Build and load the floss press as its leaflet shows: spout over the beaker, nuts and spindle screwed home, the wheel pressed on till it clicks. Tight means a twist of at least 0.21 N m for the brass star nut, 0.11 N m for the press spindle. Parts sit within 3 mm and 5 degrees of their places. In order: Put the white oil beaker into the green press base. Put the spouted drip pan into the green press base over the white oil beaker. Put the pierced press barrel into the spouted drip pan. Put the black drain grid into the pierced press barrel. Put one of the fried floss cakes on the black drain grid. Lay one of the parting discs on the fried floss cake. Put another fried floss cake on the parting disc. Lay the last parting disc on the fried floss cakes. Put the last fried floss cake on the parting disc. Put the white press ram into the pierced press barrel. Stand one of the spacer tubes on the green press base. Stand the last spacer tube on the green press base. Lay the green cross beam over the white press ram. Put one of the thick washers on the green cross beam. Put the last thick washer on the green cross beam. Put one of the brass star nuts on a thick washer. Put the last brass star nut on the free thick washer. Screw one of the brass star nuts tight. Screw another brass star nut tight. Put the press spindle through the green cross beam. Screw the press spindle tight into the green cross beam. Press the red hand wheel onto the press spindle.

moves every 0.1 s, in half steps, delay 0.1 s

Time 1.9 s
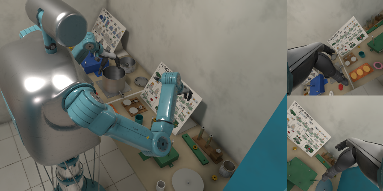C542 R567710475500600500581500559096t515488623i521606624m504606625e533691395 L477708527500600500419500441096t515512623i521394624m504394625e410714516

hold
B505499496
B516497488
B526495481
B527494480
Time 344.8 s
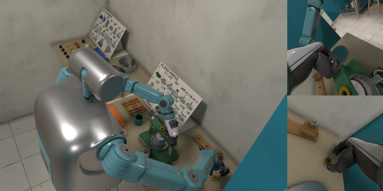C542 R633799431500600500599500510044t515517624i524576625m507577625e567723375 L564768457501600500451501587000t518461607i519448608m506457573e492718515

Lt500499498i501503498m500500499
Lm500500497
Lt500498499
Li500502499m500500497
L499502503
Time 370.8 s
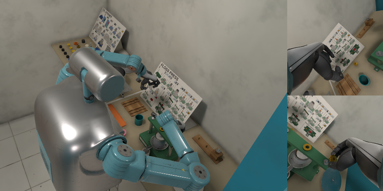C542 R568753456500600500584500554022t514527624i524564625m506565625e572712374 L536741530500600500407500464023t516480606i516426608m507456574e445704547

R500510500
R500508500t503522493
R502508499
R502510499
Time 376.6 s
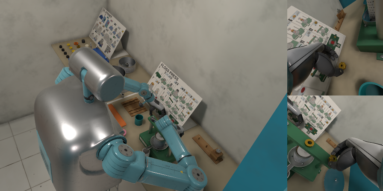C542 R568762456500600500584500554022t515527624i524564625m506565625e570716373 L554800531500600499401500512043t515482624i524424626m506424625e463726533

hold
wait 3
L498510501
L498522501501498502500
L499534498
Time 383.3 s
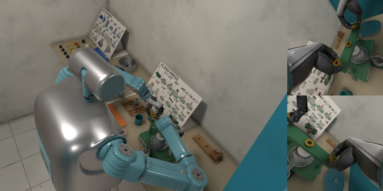C542 R568762456500600500584500554022t515527624i523564625m507565625e570716373 L543759496500600500400500503022t515472624i524435625m506434625e460716540

L500508500
L500508500
L500508500
L500508500t503478493
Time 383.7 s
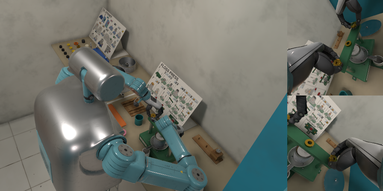C542 R568762456500600500584500554022t515527624i523564625m507565625e570716373 L543761496500600500400500503022t515472624i524435625m506434625e459717540

L500506500
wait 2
Rt501511497i499494498m500495498 Lt502489497i499506498m500506498
Rt500501500i500499500m500499500 Lt500501500i500501500m500501500
Rt500499500i500501500m500501500 Li500499500m500499500
Rt500499500i500502500m500502500 Lt500501500i500498500m500498500
Rt500499500i500502500m500502500 Lt500501500i500498500m500498500
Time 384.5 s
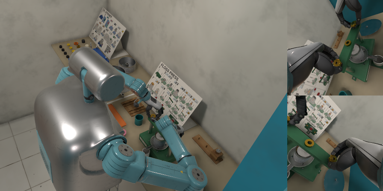C542 R569762456500600500584500554025t515525624i524565625m507566625e570716373 L543762496500600500400500503026t515474624i524434625m506433625e459717540

Rt500498500i500503500m500503500 Lt500502500i500498500m500498500
Rt500491500i500510500m500510500 Lt500508500i500491500m500491500
Rt500487500i500514500m500514500 Lt500513500i500487500m500485500
Rt500491500m500511500 Lm500489500
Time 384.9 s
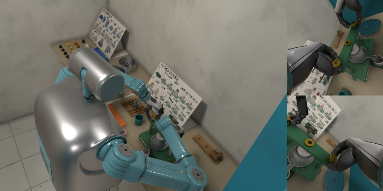C542 R568762456500600500584500554033t515522624i524570625m507571625e570716373 L543762496500600500400500503033t515477624i524430625m506429625e459717540

Rt500495500m500505500 Lm500496500
hold
Ri500501500
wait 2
R500502500 L500502500e501492502
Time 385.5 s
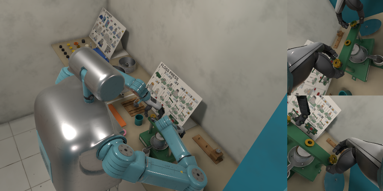C542 R568762456500600500584500554054t515512624i524581625m507581625e570716373 L543762496500600500400500503054t515488624i524419625m506419625e459717540

Re500492500 Le498490501
R500502500e497486499 Le497488497
Re492482497 L500502500e495484494
R500502500e489480496 Le493480490
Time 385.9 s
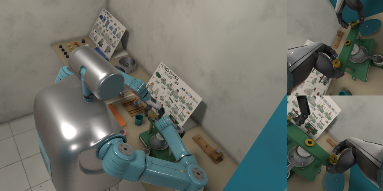C542 R569762456500600500584500554054t515512624i524581625m507581625e570715372 L543762496500600500400500503054t515488624i524419625m506419625e459716540

Re488478497 L500502500e492478488
Re488476497 Le492476488
Re488476497 Le492476488
Re488476497 L500500500e493478490
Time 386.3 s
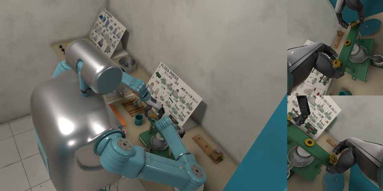C542 R569762456500600500584500554054t515512624i524581625m507581625e568710372 L543762496499600500400499503054t515488624i524419625m506419625e458711537

R500500500e488478499 Le495480489
R500498500e491482500 Le496482491
R500498500e493488499
Re497494499 L500498500
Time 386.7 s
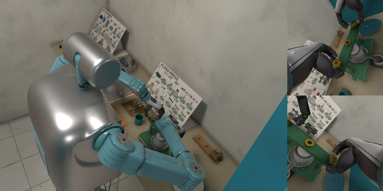C542 R568762456500600500584500554054t515512624i524581625m507581625e565705372 L543762496499600500400499503054t515488624i524419625m506419625e457706535

L500498500
hold
hold
R531496506 L531496490
R556494512 L556496483
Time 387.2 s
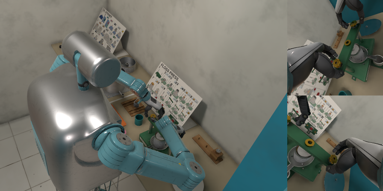C542 R568762456500600500584500554054t515512624i524581625m507581625e565704372 L543762496500600500400500503054t515488624i524419625m506419625e456706535

R538496511 L540498491
R507496510501500497500t499506500 L510498507501500497500t501494500
R493498514t498511501 L501498517t502489501
R491498519t499513501 L503500521499500498500t501487500
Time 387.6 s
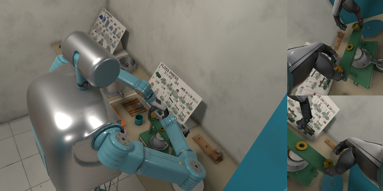C542 R574761458500600500584500554063t516504624i524581625m507581625e565703373 L549762494499600501400499503063t515497624i524419625m506419625e462706532

R497498523t501514500 L511500524t499486500
R505498526t504515500 L519500522t497485500
R515498524t505516500 L525498517t496483500
R524500520t504518499 L531498506t497480499
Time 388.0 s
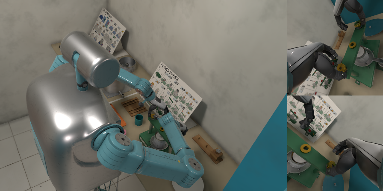C542 R572761461500600500584500554062t513504624i524581625m507581625e565704376 L549762498499600500400499503063t517497624i524419625m506419625e462705533

R529500507t500518499 L529498491t501479499
R528500494t497512499 L521498479
R521500484t495505499 L508498474t506493500
R511500482t495499500 L499500478t504500500
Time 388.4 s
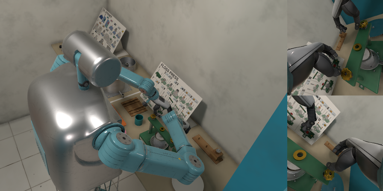C542 R577761464500600500584500554043t519523624i524581625m507581625e565703378 L555762497500600500400500504043t512477623i524419625m506419625e465705531

R503500481t496495500 L493502484t502508501
R496502482t497492501e503492483 L487502486t501512501
R487502482t498489501 L480502489t500515501
R480502485t499487501 L475504498t499516501
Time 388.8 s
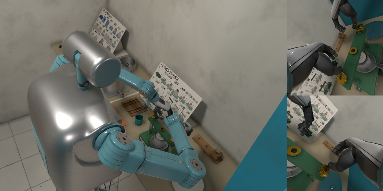C542 R579761460501600500584499554041t514525623i524581625m507581625e566702374 L554761493500600500400500504041t516476623i524419625m506419625e466706530

R473504494t500484501 L474504510t498518501
R469504505t503482501 L477506521t495519501
R472502515t506484501 L483506530t491517500
R478500523t510490501 L493504534t490511499
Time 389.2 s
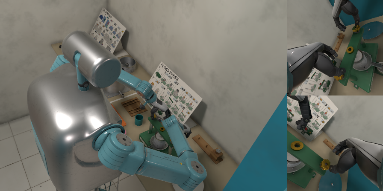C542 R576762457501600500584500554052t507514623i524581625m507581625e566703372 L550761493500600500400500503054t523488625i524419625m506419625e463706531

R490500526t511497501 L506500528t489502499
R503500525t509503501 L515500519t494497499
R511498519t505506501 L519500509t497494500
R517498514500500500500t502509501 L521500502t500493500e518492496
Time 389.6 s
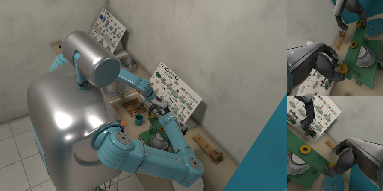C542 R573762462500600500584500554065t518501624i524581625m507581625e565704376 L550762498500600500400500503064t511498624i524419625m506419625e461706533

R522500505t499510500 L521498493t502492501
R525500497t497511500 L519498485t504490501
R523500487t495510500 L511500475t507489501
R519502478t494509500 L505500472t510490501
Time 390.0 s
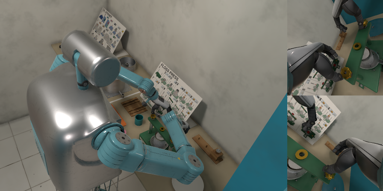C542 R576761464500600500584500554058t524508625i524581625m507581625e565703378 L554762498500600500400500503060t506494623i524419625m506419625e465705531

R511504471t492504500 L495500469t513492501
R501504469t490499500 L486502469t514497501
R488504473t488494500 L477502478t514503501
R478506479t487489500 L472504491t512509501
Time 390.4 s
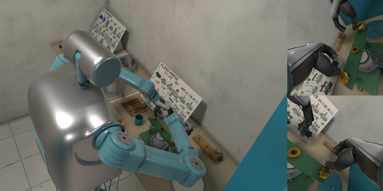C542 R579761461500600500585499553042t522524624i524581625m507581625e566703374 L555761494501600500400501504042t511476623i524419625m506419625e466705530

R472506491t490484500 L472506506t506512501
R470506502t496482501 L477506517t501515501
R473504512t501483501 L485504524t498515501
R480504518t504489501e500500520 L494504527t496513501
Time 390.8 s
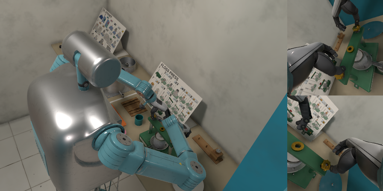C542 R576761458501600500584500554051t505516623i524581625m507581625e565703372 L550761493501600500400501504048t527482624i524419625m506419625e463706532

R489502525t507495501 L505504526t494508500
R500500524t510501501 L513502525t492502500
R510498522t512505501 L518500516t491496501
R519498518t512510501 L526500508t490491501
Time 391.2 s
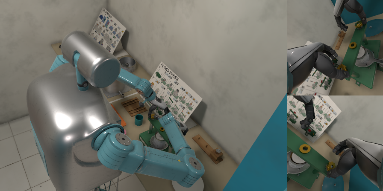C542 R573762461500600499584500554066t507500623i524581625m507581625e565703376 L550762497500600500400500503066t527500624i524419625m506419625e462705533

R526500510t508513501 L529500500t489486501
R529502500t502514500 L526498490t489480500
R526502490t498515500 L521498478t495477500
R521502479t496511500 L511498471t503478500
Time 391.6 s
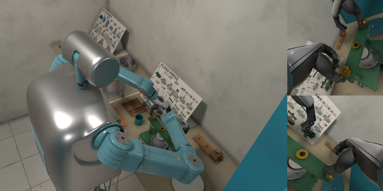C542 R576762464500600500584500554060t524507624i524581625m507581625e565703378 L553762499500600500400500503067t507501623i524419625m506419625e464705531

R512502473t494508500 L498500470t508484500
R502504471t491501500 L487502475
Rt489495500 L485502487t508500501
R495506489t487490501 L491502495t507507501
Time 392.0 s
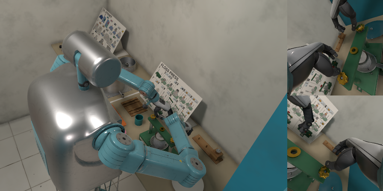C542 R579761461500600501585499553041t524525623i524581625m507581625e566702374 L554762494500600500400500504040t509474622i524419625m506419625e466706530

R493506494t489487501 Lt506510502
Rt492485501 Lt505513502
Rt496485500 Lt503515501
Rt500486500 Lt501515501
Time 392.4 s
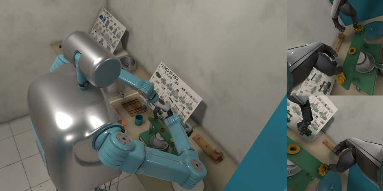C542 R579762459501600500584500554047t509519623i524581625m507581625e566702373 L554762493500600500400500504042t517476624i524419625m506419625e466706530

Rt503489500 Lt499515500
Rt506492501 Lt496514500
R488500499t508494501 L489504505t494513500
R482500495t509496501 L481504506t493512500
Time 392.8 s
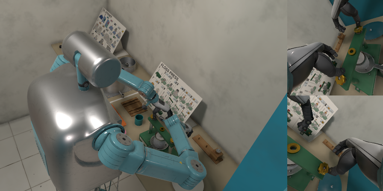C542 R579762459501600500584500554057t507509623i524581625m507581625e566703373 L554762492500600500400501503051t522485624i524419625m506419625e466707530

R477502497t510498501 L474504512t491511500
R473502503t510499501 L475504518t490509500e480492514
R474500512t511501500 L485504524t489505499
R480500518t511504500 L494502527t490500499
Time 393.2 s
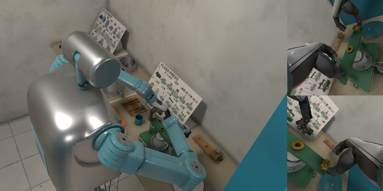C542 R576762457501600500584500554061t510505624i524581625m507581625e565703372 L550762493500600500400500503062t519496624i524419625m506419625e463706531

R488500523t509507500 L503502525t492495500
R498500525t506510500 L510500522t496493500
R507500521t503511500 L517500514t499491500
R515500518t500512500 L521500504t502491500
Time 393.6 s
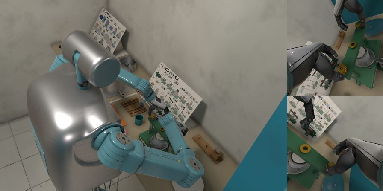C542 R573762462500600500584500554062t520504624i524581625m507581625e565704376 L550762498500600500400500503062t509496624i524419625m506419625e461705533

R521500508t498510500 L520500495t504492500
R524500500t496508500 L518500487t506492501
R521502493t495504500 L515500480t508492501
R519502483t493501500 L507500473t510493501
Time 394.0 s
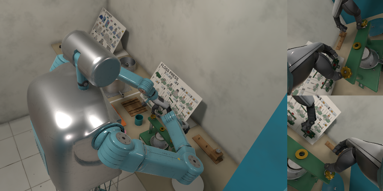C542 R576762464500600500584500554050t523516624i524581625m507581625e565704378 L554762499500600500400500503056t507490623i524419625m506419625e464705531

R513502476t491499500 L498502470t511496501
R503502472t489496500e505492478 L487502471t512501501
R490502474t490493501 L478504481t510506501
R480504480t492489501 L472506491t507509501
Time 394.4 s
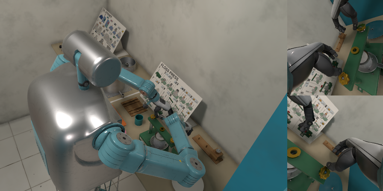C542 R580762461500600500585499553043t518523623i524581625m507581625e565703375 L555762494501600500400501504043t515477624i524419625m506419625e466706530

R475506487t496486501 L473506503t503511501
R471504498t500485501 L474506512t498513500
R472502506t504487501 L480506520t496513500
R476502515t507491500 L488504527t492511500
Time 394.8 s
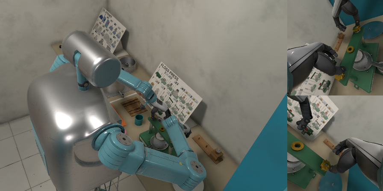C542 R576762458500600500584500554052t507514624i524581625m507581625e565703372 L550762493501600500400501504049t526483624i524419625m506419625e463706531

R482502523t509496500 L500502529t490507500
R493502527t511501500 L509502529t489502500
R505500526t509506501 L517502523t491496500
R516500521t506508501 L525500513t491491500
